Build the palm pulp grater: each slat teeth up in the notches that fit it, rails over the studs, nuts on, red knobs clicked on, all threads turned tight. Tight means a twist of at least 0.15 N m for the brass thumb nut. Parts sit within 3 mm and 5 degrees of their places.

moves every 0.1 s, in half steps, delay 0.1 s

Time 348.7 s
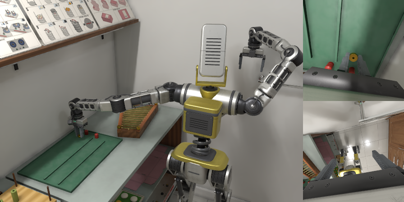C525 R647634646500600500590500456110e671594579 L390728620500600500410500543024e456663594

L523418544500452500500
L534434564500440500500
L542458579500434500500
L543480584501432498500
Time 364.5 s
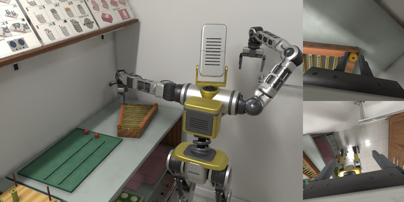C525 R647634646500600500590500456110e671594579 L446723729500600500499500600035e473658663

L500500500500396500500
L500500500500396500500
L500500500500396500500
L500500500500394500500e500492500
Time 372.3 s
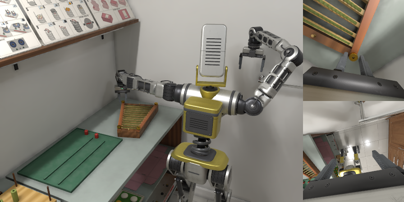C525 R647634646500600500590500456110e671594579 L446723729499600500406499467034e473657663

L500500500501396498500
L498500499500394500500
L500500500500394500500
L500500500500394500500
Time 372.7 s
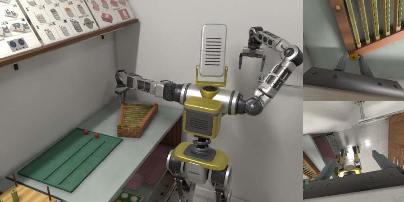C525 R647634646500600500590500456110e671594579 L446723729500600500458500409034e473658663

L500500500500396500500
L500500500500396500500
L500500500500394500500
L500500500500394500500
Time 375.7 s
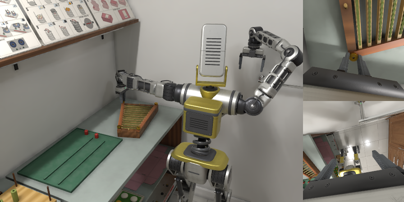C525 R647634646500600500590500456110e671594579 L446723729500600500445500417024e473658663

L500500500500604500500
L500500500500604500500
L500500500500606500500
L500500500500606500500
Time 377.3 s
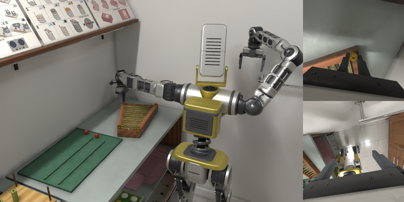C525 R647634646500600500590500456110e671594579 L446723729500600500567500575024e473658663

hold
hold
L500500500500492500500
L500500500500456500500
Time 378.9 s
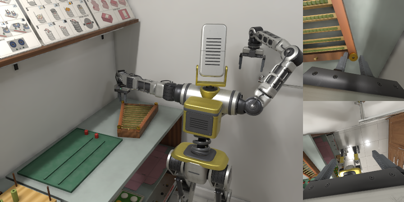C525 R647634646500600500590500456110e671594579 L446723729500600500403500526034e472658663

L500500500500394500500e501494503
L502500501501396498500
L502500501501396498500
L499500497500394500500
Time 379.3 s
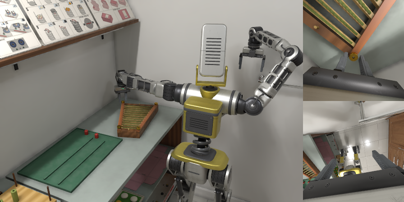C525 R647634646500600500590500456110e671594579 L446723729500600500409500458034e473657663

L500500500500394500500
L500500500500396500500
L500500500500396500500
L500500500500394500500
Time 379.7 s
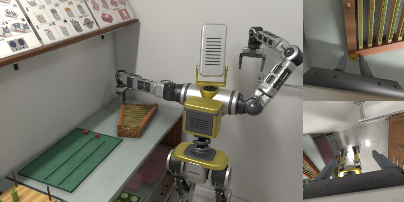C525 R647634646500600500590500456110e671594579 L446723729500600500467500406034e473658663

L500500500500394500500
L500500500500396500500e500494500
L500500500500396500500
L500500500500394500500
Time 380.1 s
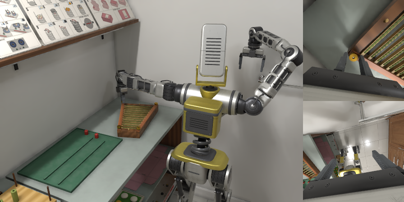C525 R647634646500600500590500456110e671594579 L446723729500600500544500410034e473658663

L500502500500394500500
L500500500502394501500
L500500500502402501500
L500500500500440500500
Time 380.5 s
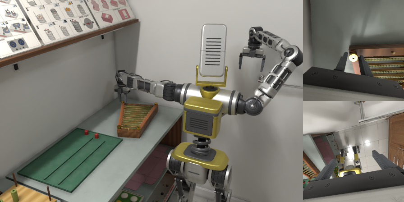C525 R647634646500600500590500456110e671594579 L446723729500600500595500470034e473658663

L500500500500480500500
hold
L498500499500500500465
hold
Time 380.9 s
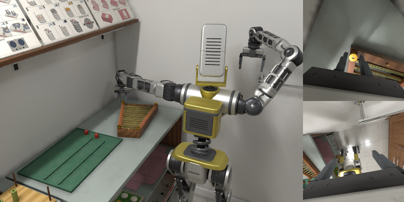C525 R647634646500600500590500456110e671594579 L446723729500600500600500496034e472658663

hold
hold
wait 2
L500500500500544500504
L500500500500588500500
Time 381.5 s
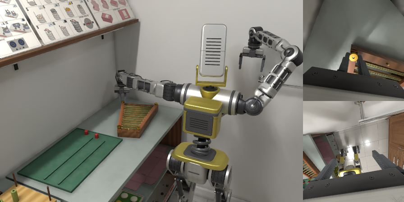C525 R647634646500600500590500456110e671594579 L446723729500600500600500496024e473658663

L500500500500602500500
L502500501500602500500e500492504
L502500501500604500500
L502500501500604500500
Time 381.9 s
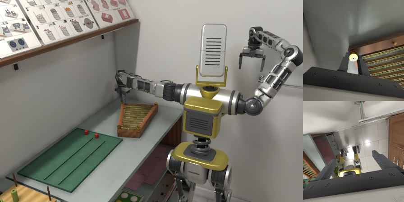C525 R647634646500600500590500456110e671594579 L446723729500600500573500432024e473657663

L500500500500604500500
L498500499500602500504
L498500499500602500500
L500500500500604500500
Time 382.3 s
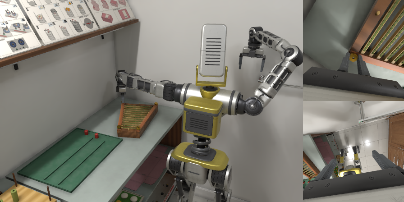C525 R647634646500600500590500456110e671594579 L446723729500600500494500400023e472658663

L499500502500604500500
L499500502500604500500
L499500502500604500500
L499500502502602501500
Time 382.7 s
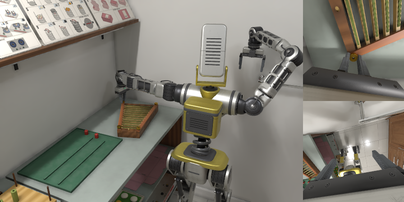C525 R647634646500600500590500456110e671594579 L446723729500600500432500427023e473658663

L499500502502602501500
L499500502500604500500
L501500503500604500500e503494502
L501500503502604501500
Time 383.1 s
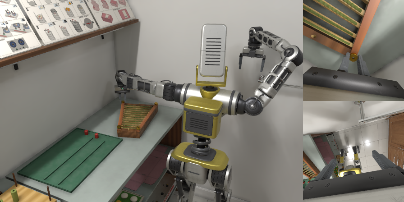C525 R647634646500600500590500456110e671594579 L446723729500600500400500496023e473658663

L501500503502604501500
L501500503500604500500
L502500501500604500500
L502500501500604500500
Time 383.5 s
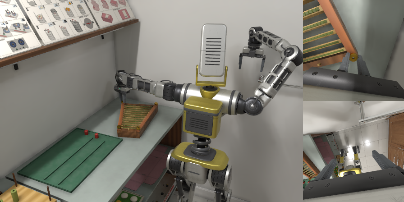C525 R647634646500600500590500456110e671594579 L446723729500600500426500568023e473658663

L502500501500604500500
L502500501500604500500
L502500501500604500500
L502500501500598500500
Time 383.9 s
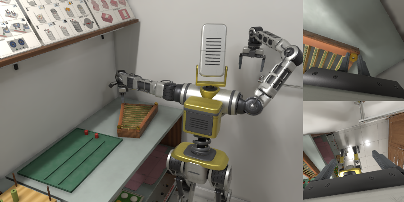C525 R647634646500600500590500456110e671594579 L446723729500600500495500600023e473658663

L500500500500562500504
L500500500500524500504
hold
hold
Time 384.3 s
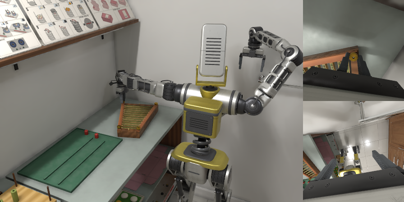C525 R647634646500600500590500456110e671594579 L446723729500600500541500591025e473659663

hold
hold
L500500500500500500510
hold
hold
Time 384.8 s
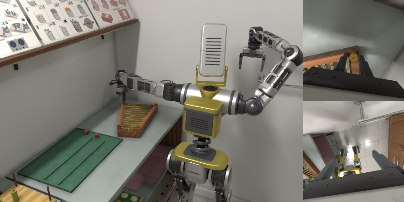C525 R647634646500600500590500456110e671594579 L446723729500600500541500591035e473659663

hold
L500500500500476500500
L500500500500434500500
L500500500500406500500
L500500500502396501500
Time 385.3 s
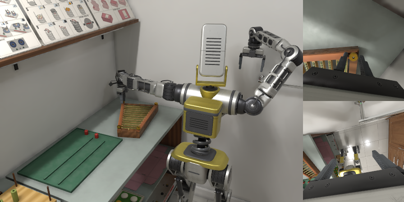C525 R647634646500600500590500456110e671594579 L446723729500600500519500598035e473659663

L500500500502396501500
L498500499500396500500
L500500500500394500500
L502500501500394500500
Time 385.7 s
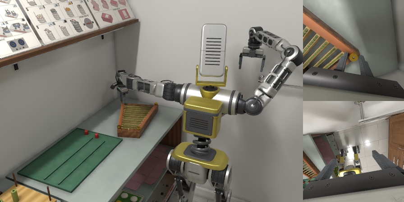C525 R647634646500600500590500456110e671594579 L446723729500600500444500583035e472659662

L500500500501420498500
L500500500501462498500
hold
hold
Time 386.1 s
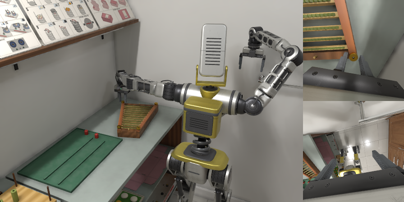C525 R647634646500600500590500456110e671594579 L446723729500600501408500539035e472659662

L500500500500500500494
hold
L500500500500500500494
hold
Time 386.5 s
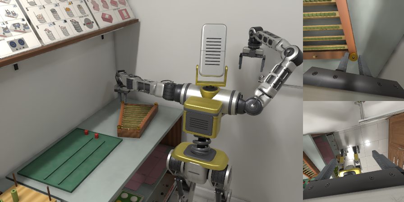C525 R647634646500600500590500456110e671594579 L446723729500600501408500539029e472659662

L500500500500500500494
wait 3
L500500500500540500500
L500500500500572500500
L500500500499554502500
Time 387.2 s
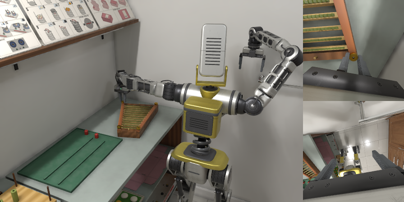C525 R647634646500600500590500456110e671594579 L446723729500600501413500549025e472659662

hold
L502500501500502500504
hold
hold
hold
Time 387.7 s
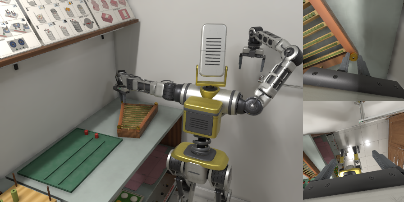C525 R647634646500600500590500456110e671594579 L446723729500600500427500569023e472659662

L500500500500538500500
L500500500500570500500
L500500500500554500500
L500500500500522500504
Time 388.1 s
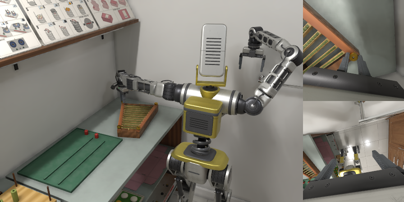C525 R647634646500600500590500456110e671594579 L446723729500600500451500587025e473660662

hold
hold
hold
hold
L500500500500500500510
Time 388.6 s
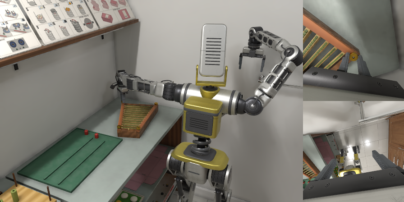C525 R647634646500600500590500456110e671594579 L446723729500600500455500589025e473660662

L500500500500500500509
hold
hold
L500494500
L500482500
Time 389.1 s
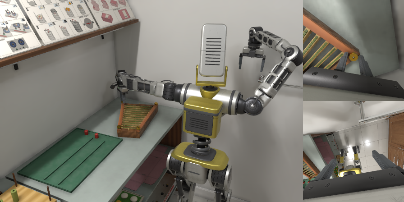C525 R647634646500600500590500456110e671594579 L446723729500600500455500589034e473660662

L493472489500500500503
L482466468500502500500
L468470444500506500500
L457482420500510500500
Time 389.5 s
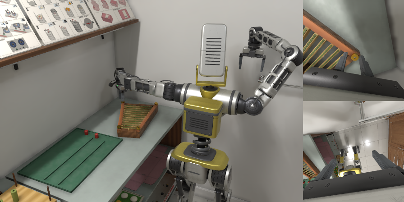C525 R647634646500600500590500456110e671594579 L444717725500600500456500590037e469657658

L450492409500516500500
L447496405498520499500
L448500404498520499500e471470420
L448500404500522500500
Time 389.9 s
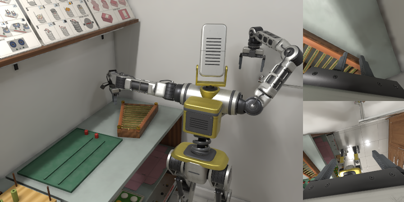C525 R647634646500600500590500456110e671594579 L431715702499600500469500595037e457648636

L449500406501522498500
L449500406498524499500
L447500405498524499500
L447500405500524500500
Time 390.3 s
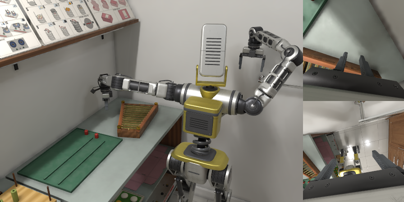C525 R647634646500600500590500456110e671594579 L420716681500600500487500599037e454643620

L448500404500524500500
L450500405500524500500
L447500405500522500500
L446502407500520500500
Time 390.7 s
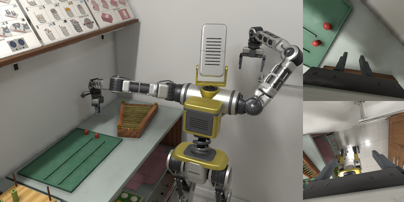C525 R647634646500600500590500456110e671594579 L408716660500600501505499600037e454642607

L448508408500520500500
L451518410499518502500
L461530425497514501500
L472542450498508499500
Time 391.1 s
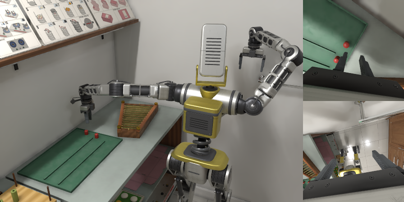C525 R647634646500600500590500456110e671594579 L398720641500600500518500598037e455647600

L483542474500504500500
L493532489
L498518496
hold
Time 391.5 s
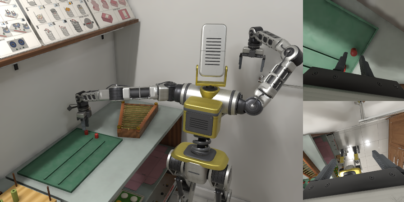C525 R647634646500600500590500456110e671594579 L396726637500600500520500598037e455651600

hold
hold
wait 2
L500508500
L500518500
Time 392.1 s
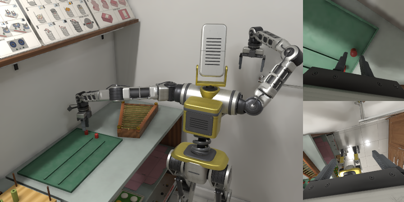C525 R647634646500600500590500456110e671594579 L396727637500600500519500598037e454652601

L501528503
L501532503
L500526500
L500518500
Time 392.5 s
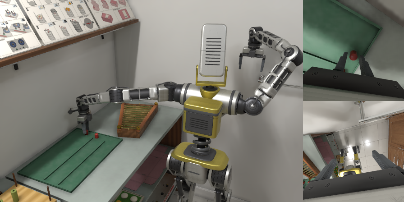C525 R647634646500600500590500456110e671594579 L396733638500600500519500598037e454655602

L500510500
hold
hold
L500500500500500500463
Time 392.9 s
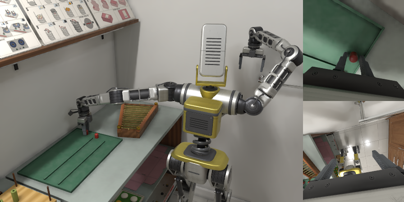C525 R647634646500600500590500456110e671594579 L396735638500600500519500598037e454656602

hold
hold
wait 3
L500488500
L500474500
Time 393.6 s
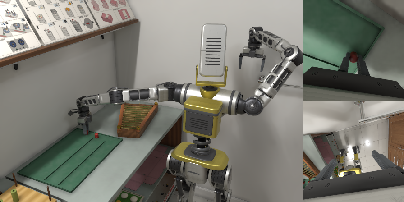C525 R647634646500600500590500456110e671594579 L396735638500600500519500598022e454656602

L502456501
L508442507
L520428521500502500500
L536424538500504500500
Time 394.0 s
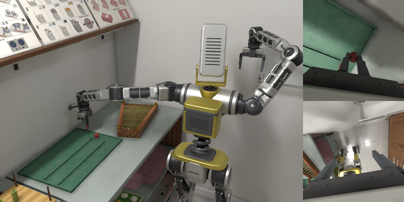C525 R647634646500600500590500456110e671594579 L397724639500600500520500598022e455651600

L552442557500506500500e505450499
L564464569501506498500
L571484575499506497500
L572494578498506499500
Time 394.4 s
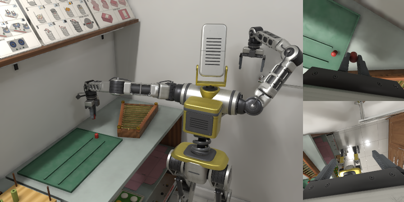C525 R647634646500600500590500456110e671594579 L409712652500600500524500597022e456641599

L574500579500508500500
L572500578501508498500
L572500578501508498500
L572500578500508500500
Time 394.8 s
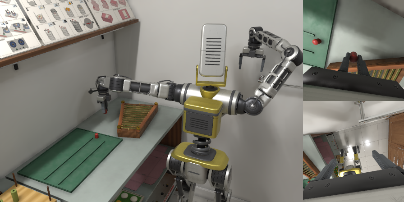C525 R647634646500600500590500456110e671594579 L425712669500600500529500596022e455638605

L572500578500508500500
L572500578500508500500
L573502576500508500500
L573500576503508499500
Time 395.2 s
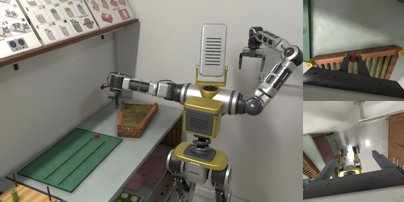C525 R647634646500600500590500456110e671594579 L443712688500600499536501593022e455640620

L572500578503506499500
L572500578500506500500
L572500578500506500500
L570500577500506500500
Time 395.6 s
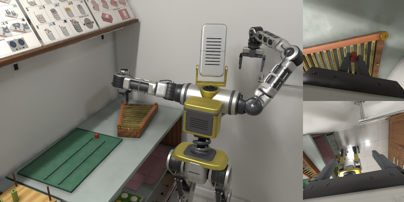C525 R647634646500600500590500456110e671594579 L457712704500600500540500592022e456644630

L569500576500506500500
L566500572500506500500
L556500562
L546500548
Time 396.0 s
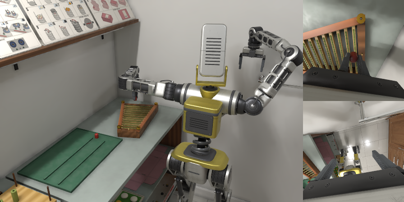C525 R647634646500600500590500456110e671594579 L472712720500600499544501590022e462652647

L529504529
L514508515
hold
hold
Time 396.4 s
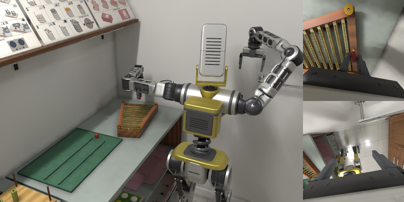C525 R647634646500600500590500456110e671594579 L478713725500600500544500590022e466656654

hold
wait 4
L501508498
L501518498
L501528498
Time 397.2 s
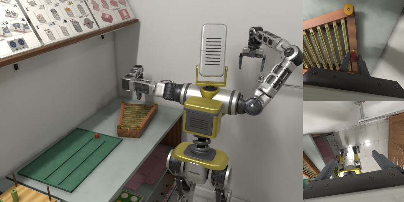C525 R647634646500600500590500456110e671594579 L478714725500600500544500590022e466656654

L500532500
L500526500
L500518500
hold
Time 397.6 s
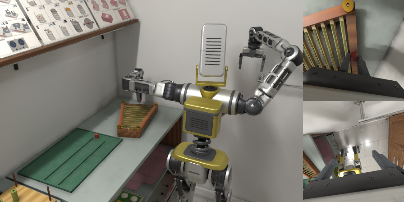C525 R647634646500600500590500456110e671594579 L478720725500600500544500590022e466657654

L500502500
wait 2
L500500500
L500502500
L500506500
L500508500
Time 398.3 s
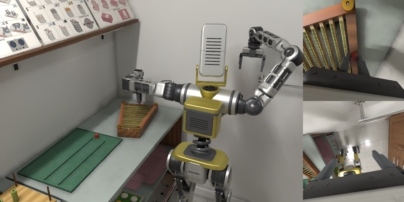C525 R647634646500600500590500456110e671594579 L477721725500600500544500590022e466657655

L500510500
L500510500
L500508500
L500510500
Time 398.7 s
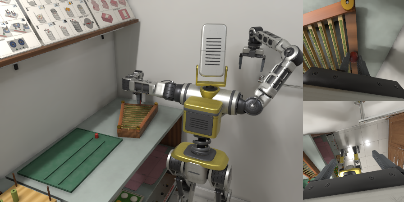C525 R647634646500600500590500456110e671594579 L477723725500600500544500590022e466657655

L500512500
L500512500
L501506498
hold
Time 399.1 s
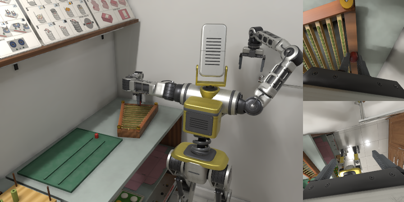C525 R647634646500600500590500456110e671594579 L477725725500600500544500590022e467658655

hold
L500504500500500500510
hold
hold
